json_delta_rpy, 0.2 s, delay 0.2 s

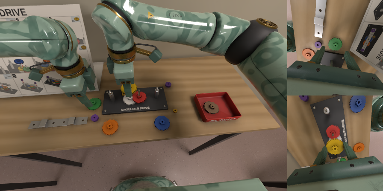R 460 24 92, -1 0 -100, -100 0 1, 52. L 456 165 60, 1 -1 -100, 100 1 1, 63. Base. Camera 202 -5 402, 57 -5 -82, -9 -100 0

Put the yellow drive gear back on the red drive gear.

{"right": {"grip": 0.39}, "left": {"position": {"x": 0.1, "y": 0.0, "z": -3.3}}}
